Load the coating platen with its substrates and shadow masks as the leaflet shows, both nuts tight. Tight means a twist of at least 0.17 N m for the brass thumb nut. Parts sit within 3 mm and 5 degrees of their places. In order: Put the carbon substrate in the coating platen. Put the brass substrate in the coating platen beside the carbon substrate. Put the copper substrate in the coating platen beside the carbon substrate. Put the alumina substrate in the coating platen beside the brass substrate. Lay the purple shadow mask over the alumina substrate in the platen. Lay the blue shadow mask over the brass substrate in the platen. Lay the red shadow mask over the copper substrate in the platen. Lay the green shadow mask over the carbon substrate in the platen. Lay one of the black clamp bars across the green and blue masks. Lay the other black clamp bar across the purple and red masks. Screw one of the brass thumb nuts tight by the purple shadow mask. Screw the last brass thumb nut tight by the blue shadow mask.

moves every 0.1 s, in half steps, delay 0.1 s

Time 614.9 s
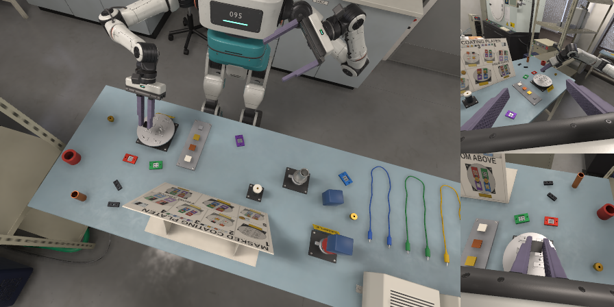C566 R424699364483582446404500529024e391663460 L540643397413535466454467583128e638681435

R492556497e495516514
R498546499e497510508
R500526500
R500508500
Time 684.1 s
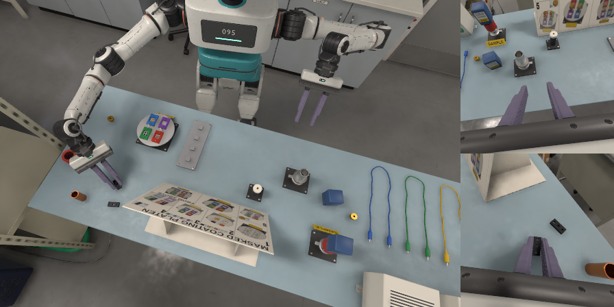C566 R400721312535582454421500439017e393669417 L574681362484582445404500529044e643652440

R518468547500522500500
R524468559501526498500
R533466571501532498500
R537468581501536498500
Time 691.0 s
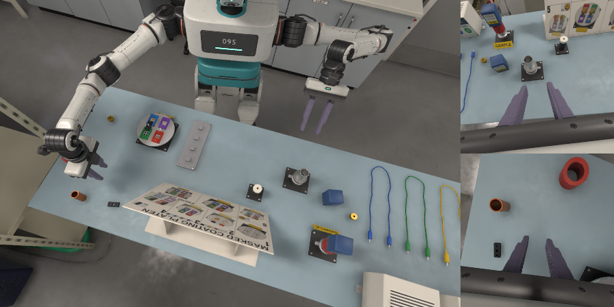C566 R388714318495600500509500600038e396661396 L579681351487582444403501523044e643652435

L502500501 B543501524
B529500516
R498498503 B512500507
hold
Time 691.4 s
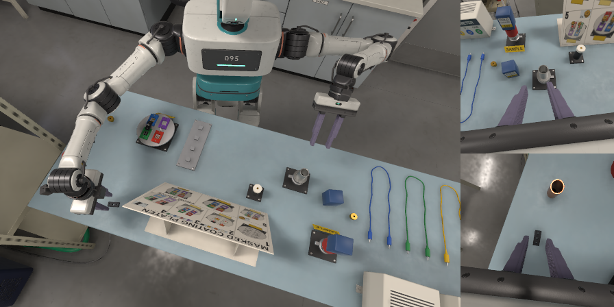C566 R397714294495600501503499600038e401661369 L586682339490582443401500517044e644652426

hold
R500500500 L498500499
hold
hold
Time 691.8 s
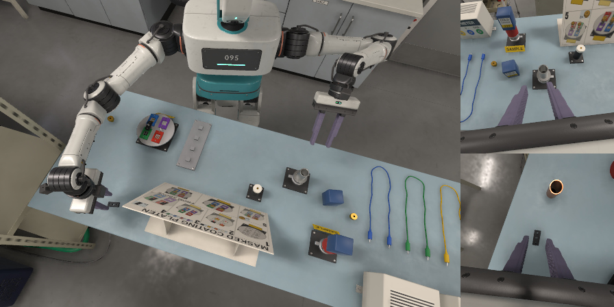C566 R397714295495600500503500600038e401661369 L586681340490582443402500517044e644652426

hold
R501516498
R501532498500502500500
R503544500
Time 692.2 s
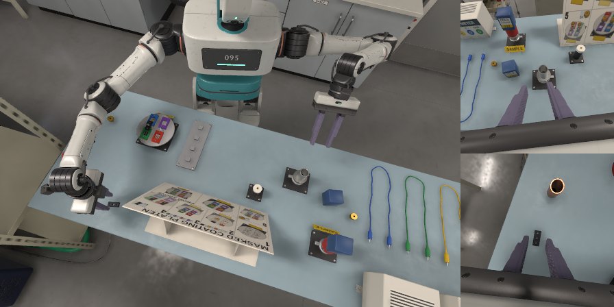C566 R397716295495600500503500600038e401661369 L586681340490582443402500517044e644651426

R503546500500502500500
R500540500
R500528500500502500500
R500514500
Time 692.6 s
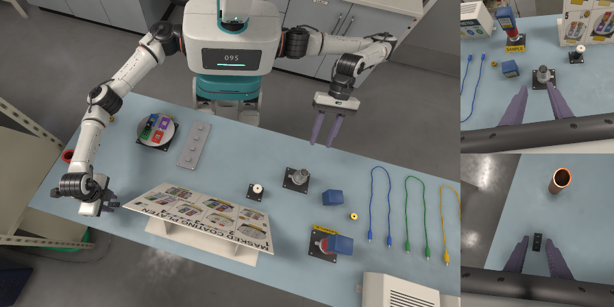C566 R397725295495600500505500600038e401665369 L586681339490582443402500517044e644651426

hold
hold
hold
R500500500500500500462
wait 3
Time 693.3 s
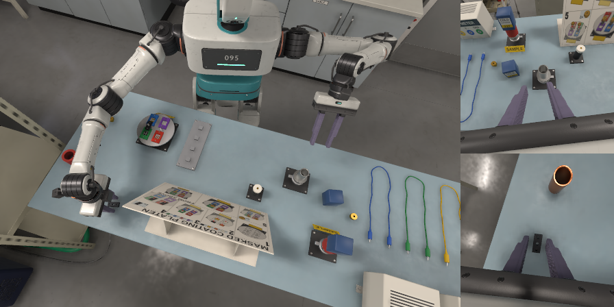C566 R397726295495600500505500600038e401666369 L586681339490582443402500517044e644651426

hold
hold
R502486501
R503464502499498502500
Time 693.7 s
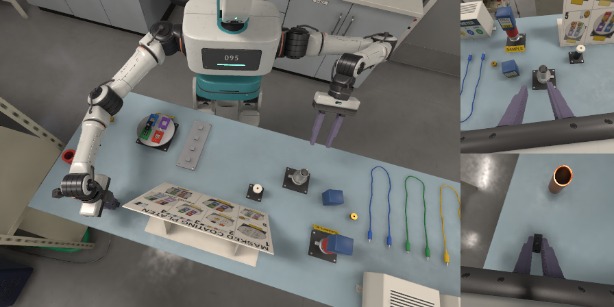C566 R397726295495600500505500600018e401666369 L586681339490582443402500517044e644651426

R515456513496490502500
R535466530492480504500
R545478543488474506500
R557482554486466505500
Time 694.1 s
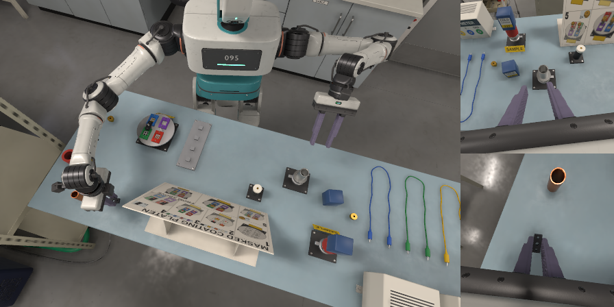C566 R401719298493600496497504600018e396666374 L586681339490582443402500517044e644651426

R569484562485460507500
R577486568484458508500
R578486569485456507500
R579484568488452506500
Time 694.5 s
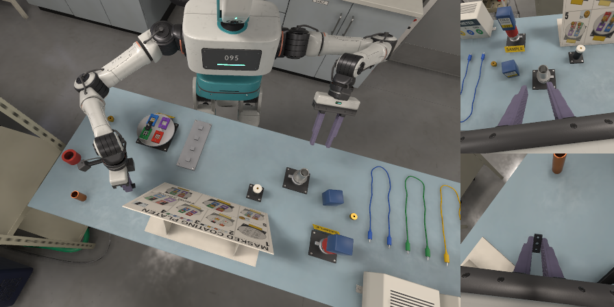C566 R416715311489597481469515594018e385668386 L586681339490582443402500517044e644651426

R583482566490450507500
R587482561491448509500
R588482559496444509500
R592480554500442510500
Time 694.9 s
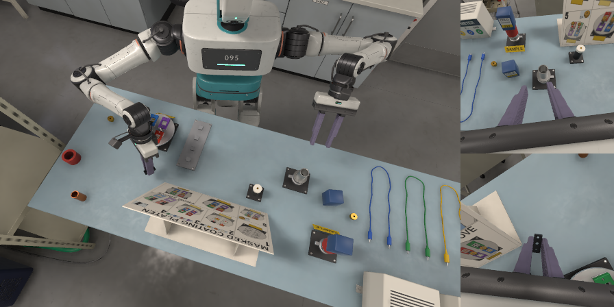C566 R434711325493594468436520574018e381668391 L586681340490582443402500517044e644651426

R595480549506440509500
R598480542511438508500e541488443
R600480533514440508500e553470434
R597482526516442509500e558456433
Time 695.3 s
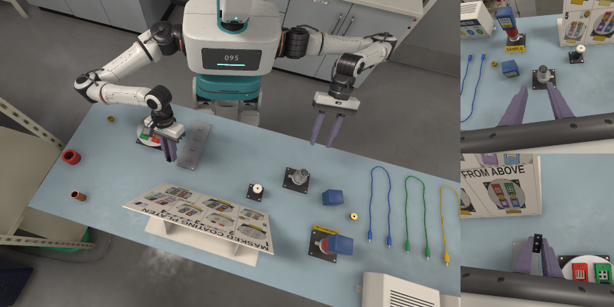C566 R454707336500595469408513538018e387666382 L586681340490582443401500517044e644651426

R594484521519444509500e563450437
R590484519521446508500e571448440
R585482515521450508500e578448448
R572484510517458507500e569460459
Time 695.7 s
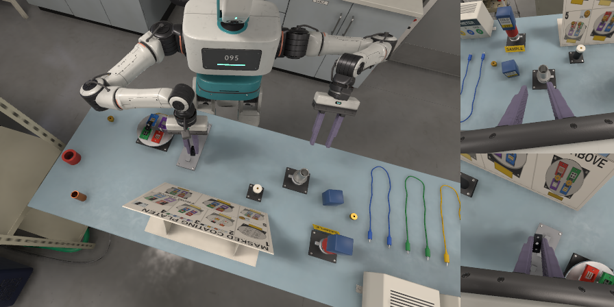C566 R475703341503599484400503497018e402656368 L586682340491582443401500517044e644652426

R552490506512470504500e554476473
R529496504507484500500
R509498501503494500500
hold
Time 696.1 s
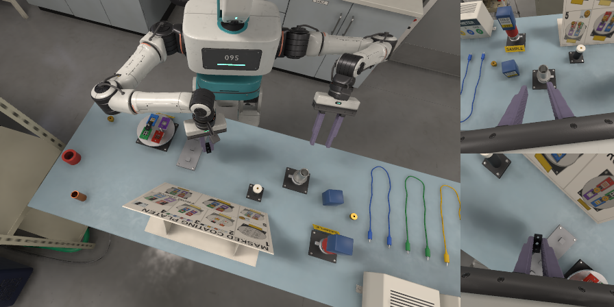C566 R487701343501600495403500474018e414650361 L586682339490582443401500517044e644651426

hold
hold
B499500495
B499500484
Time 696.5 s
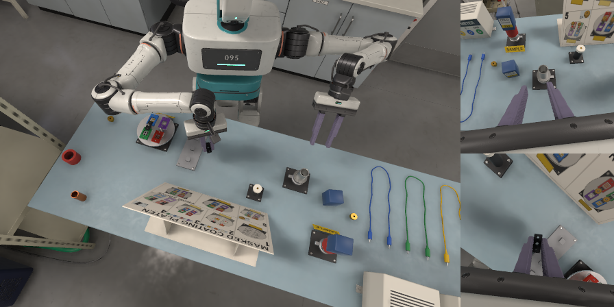C566 R487700343501600495404500473018e414650361 L585681339490582443402500517044e644651426

B500500470
L498500499 B501500458
R498500499 L497500498 B500500447
B500500437
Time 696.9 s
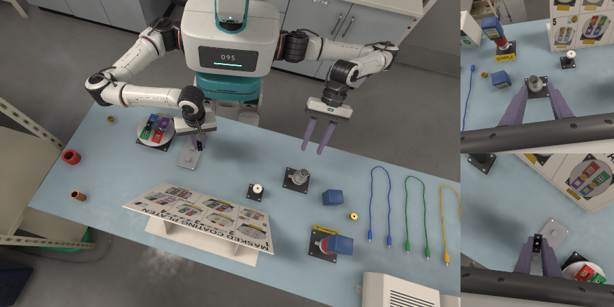C566 R477700346501600495401500483018e407650369 L574681332484582444404500527044e642651414

B500500431
B500500428
B500500428
R499500502 B500500431
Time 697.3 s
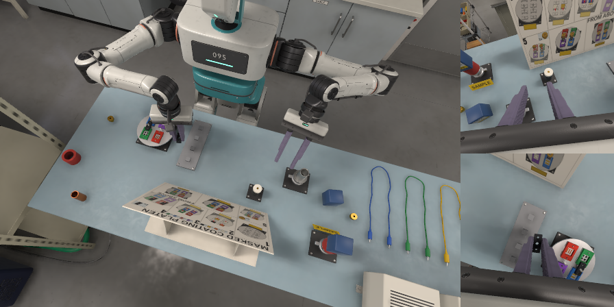C566 R456700354500600495400500505018e394650391 L549681320473582449412500547044e633651387

B500500436
L500500500 B500500444
B500500454
B500500467
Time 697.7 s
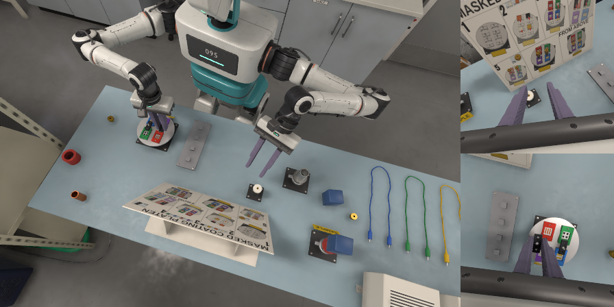C566 R440700366499600495403500523018e386650415 L524681314464582455422500563044e619651363

R501500498 L503500500 B500500480
hold
R503500500 L503500500
hold
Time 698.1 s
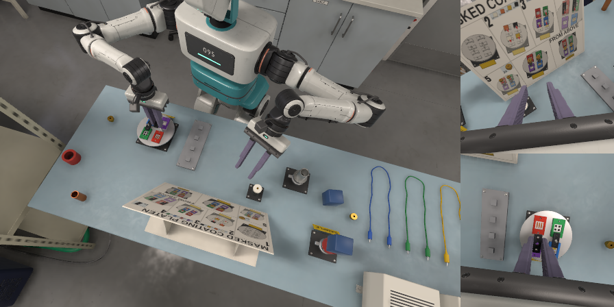C566 R436700369499600495404500528018e384650423 L518681314462582457425500567044e613651355

hold
hold
R498516503
R496532505500502500500
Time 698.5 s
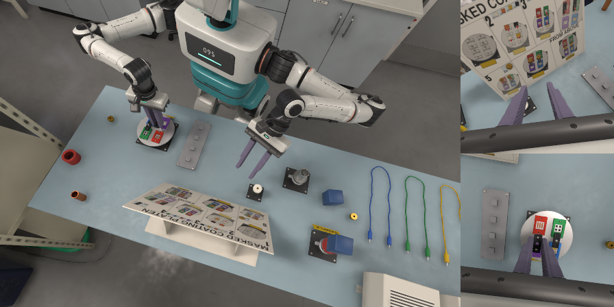C566 R437701369499600495404500528018e384650422 L518681314462582457425500567044e614651356

R496536505
R499530502
R500518500
hold
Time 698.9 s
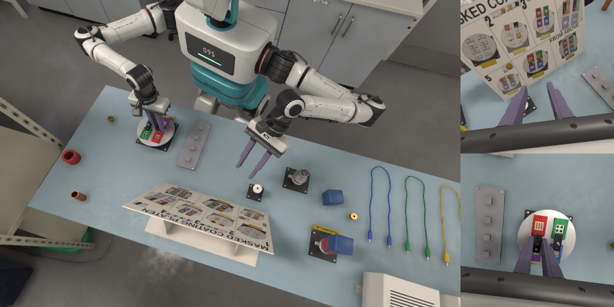C566 R436708370499600495404500529018e383654424 L518681314462582457425500567044e614651356

hold
hold
R500506500
R500512500
R500516500
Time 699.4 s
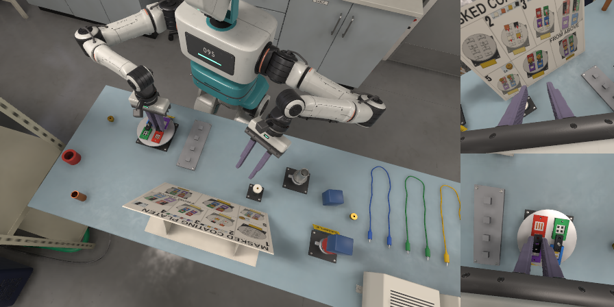C566 R436709370498600495404500529018e383654424 L518681314462582457425500567044e614651356

R500516500
R500516500
R500514500
R500510500
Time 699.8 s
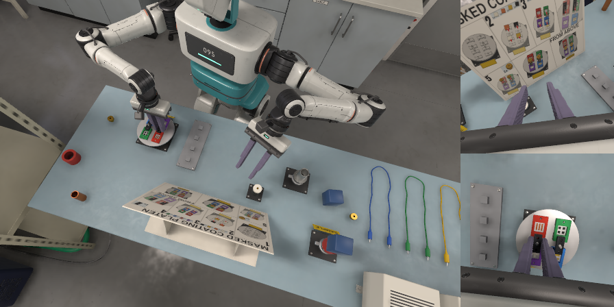C566 R436713370498600495404500529018e383656424 L518681314462582457425500567044e614651356

hold
hold
R500502500500502500520
hold
R500502500500500500500
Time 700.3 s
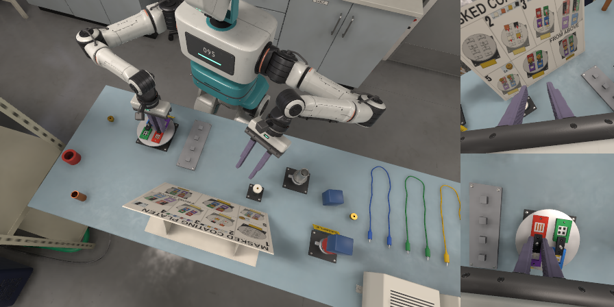C566 R436713370498600495404500529018e383657424 L518681314462582457425500567044e614651356

hold
hold
hold
R500488500 L512504497501496498500
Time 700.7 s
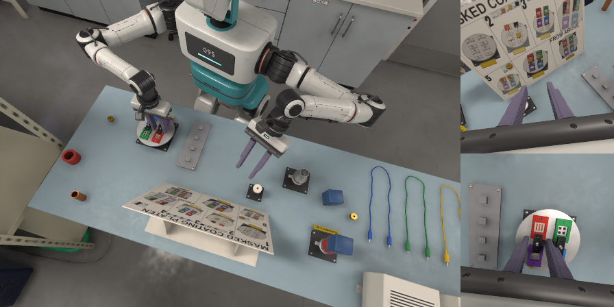C566 R436713370498600495404500529038e383657424 L518681314462582457425500567044e614651356

R500470500 L535510489505488496500
R491450506497500500500 L563516481508480496500
R473438513492502501500 L589522476512472494500
R452440525486502505500 L602526472515466493500
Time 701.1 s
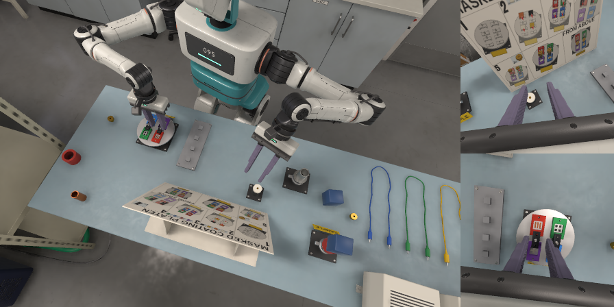C566 R434705371498600493404500530038e382654425 L529684311469585457418499558044e616654359

R434456536481502506500 L606528470514464491500
R423468541477504508500 L606528470514464491500
R419470540477504508500 L604526472516466492500
R419468540479504509500 L604526472515466493500e509516521
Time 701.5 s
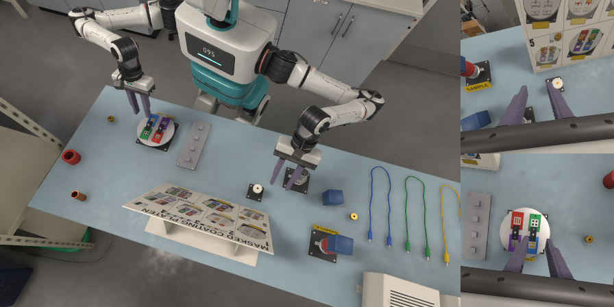C566 R420696378493597477405500532038e375650442 L552690304485591461406499534044e620658366

R421470541479504509500 L603526474516464495500e507516515
R421470541479504509500 L602526472517464497500
R419468543479504509500 L600528474517466497500
R422468542479504509500 L602526475515466496500
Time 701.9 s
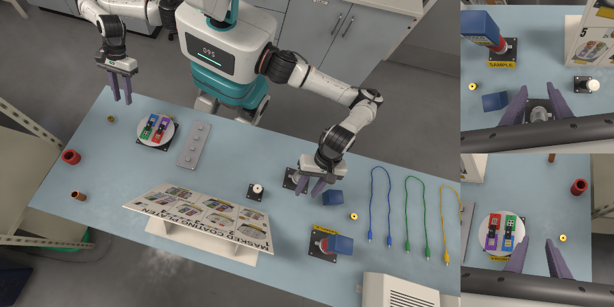C566 R402689387486591461406500535038e371651469 L574696298496596471400498508044e622661370

R423470541480504508500 L603526474515464496500
R433474535483502507500 L599526473516464499500
R451480526486502505500 L597526472516466502500
R472488514492502504500 L599524473515466503500e490498483
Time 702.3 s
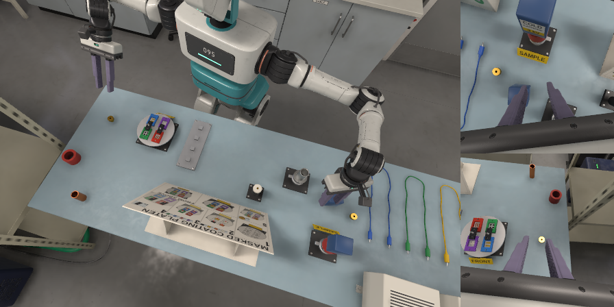C566 R386683396480583449407500536038e377652495 L597702293502599483402499481044e622660370

R489496505 L599526473514466505500
L596526471512466504500
L594528472513466502500
L575530478512474501500
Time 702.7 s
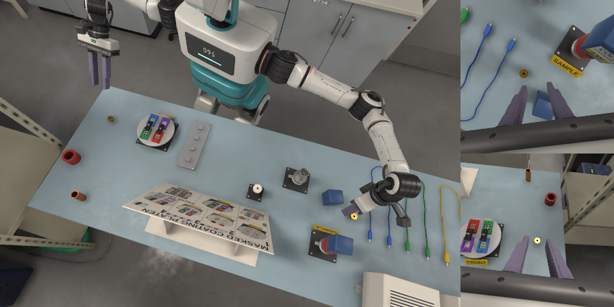C566 R384682397479582447407500537038e380652501 L618708287500600496410498456044e619657365

L541538485506486499500
L514532491501494498500
L504514495
hold
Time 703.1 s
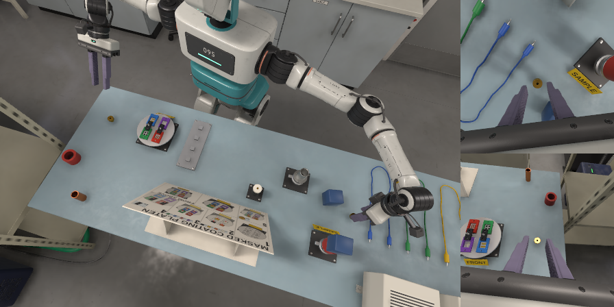C566 R384682397479582447407500537038e380652501 L627715285500600501415500447044e615655358

L500500500
hold
hold
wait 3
R500502500 L500522497
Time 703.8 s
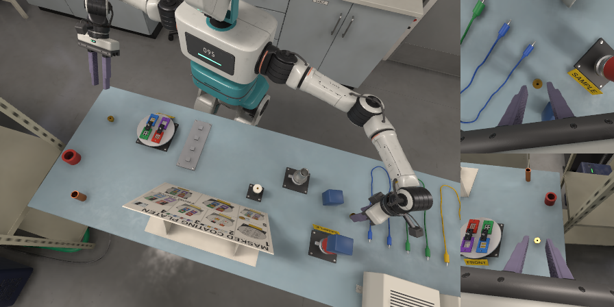C566 R384682397479582447407500537038e380652501 L627715285500600500415500447044e616655358

L500544497
L501548498
L500538500
L500522500
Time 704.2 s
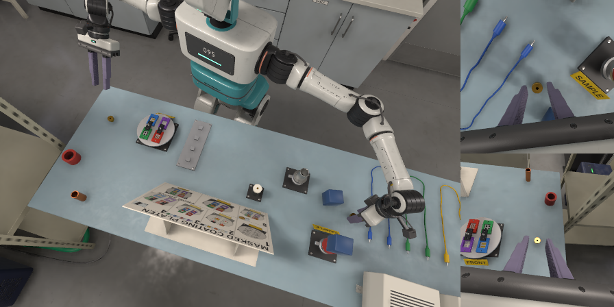C566 R384682397479582447407500537038e380652501 L627722284500600501415501447044e615655358

hold
L500500500
hold
L500500500500500500460
L500500500500500500460
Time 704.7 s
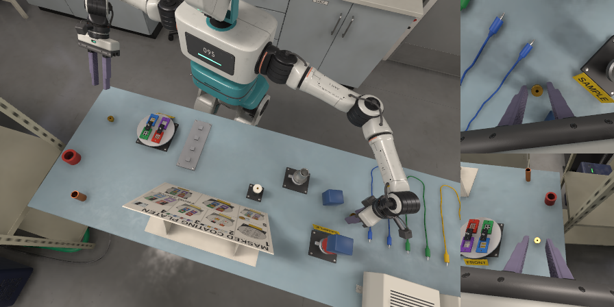C566 R384682397479582447407500537038e380652501 L627725284500600500415500447044e615655358

L500500500500500500460
hold
hold
L500500500500500500473
L500496500
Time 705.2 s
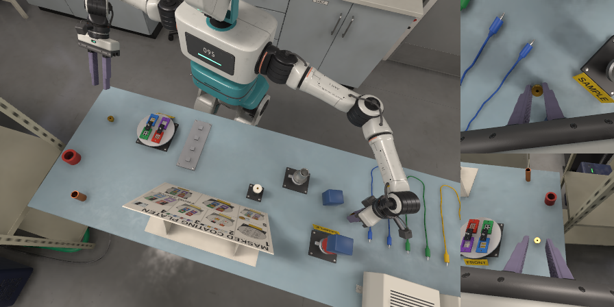C566 R384682397479582447407500537038e380652501 L627725284500600500415500447024e615655358

L500474500
L500448500
R500500500 L499424502
L496408502500500500500
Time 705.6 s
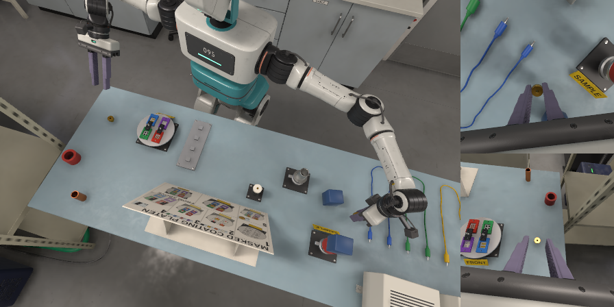C566 R384682397479582447407500537038e380652501 L627717284500600500415500447024e616655358

L484404505
L468410514
L445430524
L423452535
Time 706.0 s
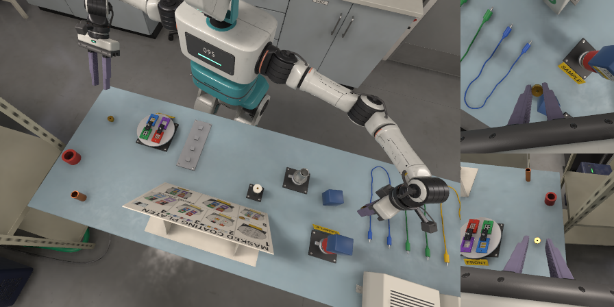C566 R384682397479582447407500537038e380652501 L621697286500600499415500447024e615653358

L409476543502498501500
L403494546
Re502500501 L400502546e508514513
L398504545502498501500
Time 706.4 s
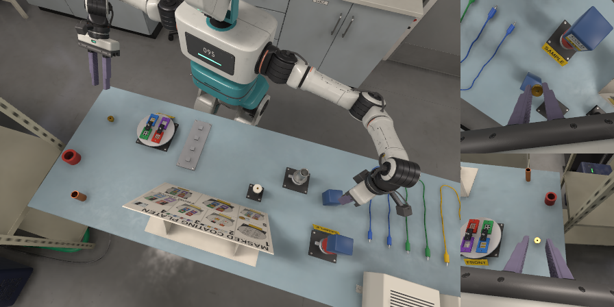C566 R384682397479582447407500537038e380652501 L602692296501600499415501447024e618655362

L397502544
R500500500 L397504546502498504500
L397502546502498504500
L397502546
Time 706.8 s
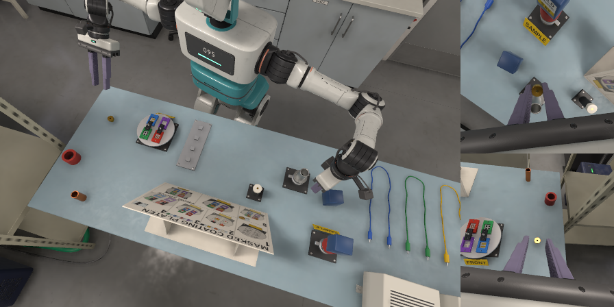C566 R384682397479582447407500537038e380652501 L580692305501600499416500445024e618656363

L395504545
L397504546503498502500
L398502545
L398502545
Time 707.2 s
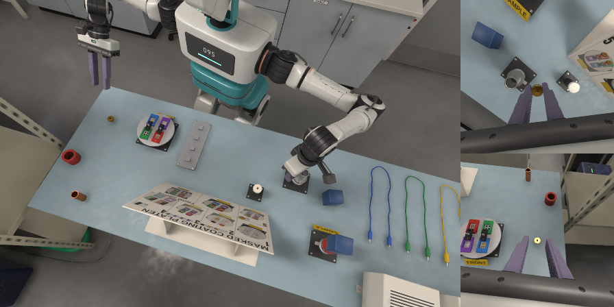C566 R384682397479582447407500537038e380652501 L558693315501600499417500444024e615653357

L397504546500498503500e461468459
L397502546
L397500546
L399504548503498502500
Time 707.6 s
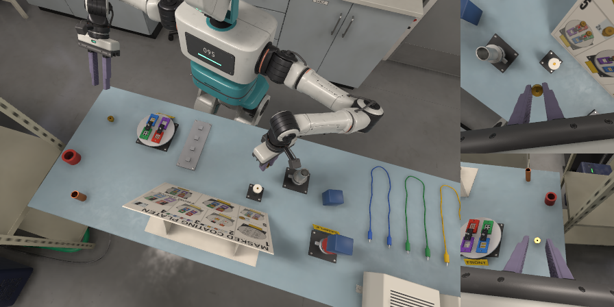C566 R384682397479582447407500537038e380652501 L536693325501600499418500443024e606646348

L398502545
L398502545
L397502546502498501500e410460457
L399502548e405460463
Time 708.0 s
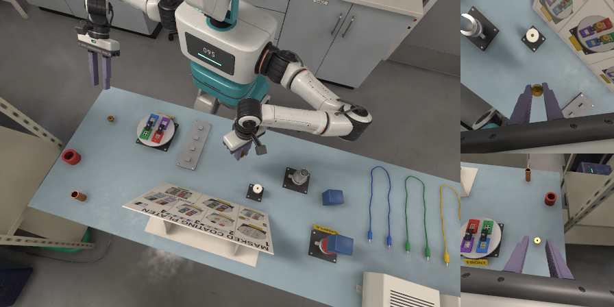C566 R384682397478582447407500537038e380652501 L514693335501600499418500443024e590639337

L400500546e402466471
L398500545e398470478
L398502545500498503500
L401502544
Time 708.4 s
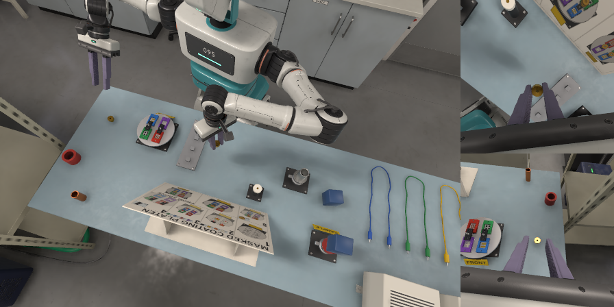C566 R384682397478582447407500537038e380652501 L492693345501600500419500442024e568630330

L401500544502498501500
L399500543
L401502544
R500500500498500499500 L401500544499498502500
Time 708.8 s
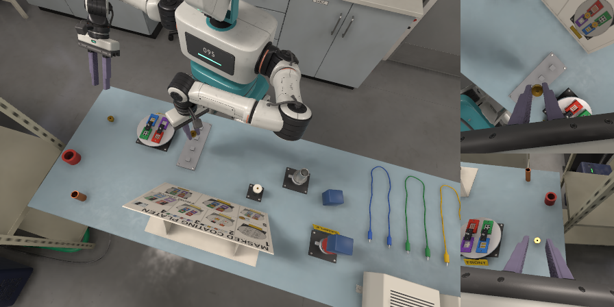C566 R384682397478582447407500537038e380652501 L470693355501600500419501441024e544627330

L399500543
L401502544500498503500
L405506542
L413514538
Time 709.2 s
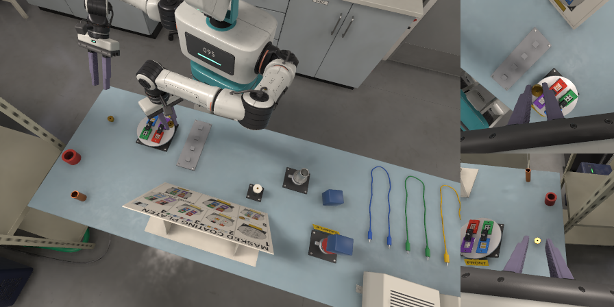C566 R384682397479582447407500537038e380652501 L448694365501600500420501439024e521626337

L436532527
L462548515
L485550504
L496542499
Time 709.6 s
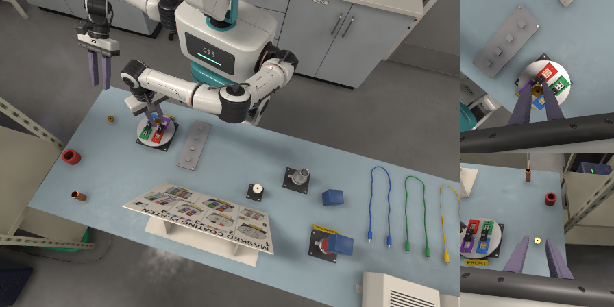C566 R384682397479582447407500537038e380652501 L436702370500600500420501439024e507630343

L500524500
hold
hold
hold
L500504497
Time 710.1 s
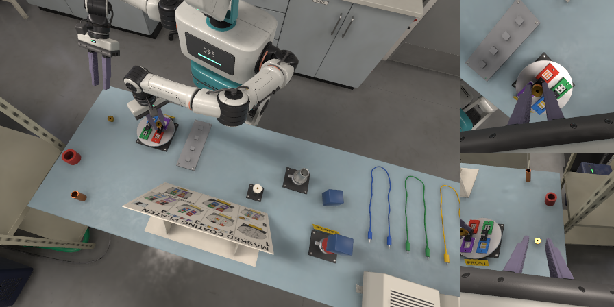C566 R384682397479582446407500537038e380652501 L436706370500600500420500440024e506632343

L500510497
L498514499
L500512500
L500508500
